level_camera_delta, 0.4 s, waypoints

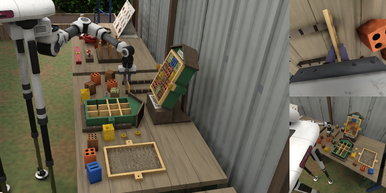R -65 924 1743, 0 100 0, -97 0 -22, 15. Base. Camera 1730, 3 51 86, 100 -6 0

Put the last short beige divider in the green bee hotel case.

R499502500500500500485 B500500500
